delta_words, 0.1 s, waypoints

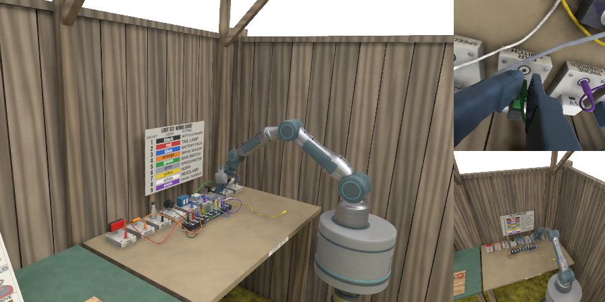R -20 711 1935, -39 91 13, -56 -12 -82, 10. Base. Camera 1619, 1 23 97, 100 -5 0

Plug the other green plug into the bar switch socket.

R down 6 close 4 B500500500
